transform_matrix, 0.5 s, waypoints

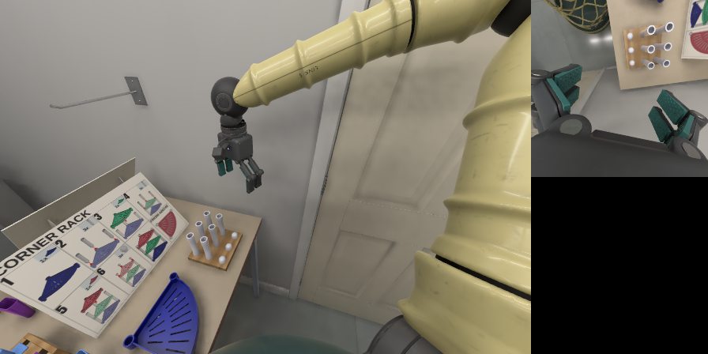R 561 -121 339, 0 0 -100, 89 46 0, 112. Base. Camera 131 -34 657, 76 -30 -58, -37 -93 0
matrix: -0.455 0.890 0.003 0.561 0.890 0.455 0.001 -0.121 -0.001 0.004 -1.000 0.339; gripper: 0.112
base: 0.000 0.000 0.000

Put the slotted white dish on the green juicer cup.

matrix: -0.455 0.890 0.004 0.561 0.890 0.455 0.001 -0.120 -0.001 0.004 -1.000 0.339
base: 0.000 0.000 0.084
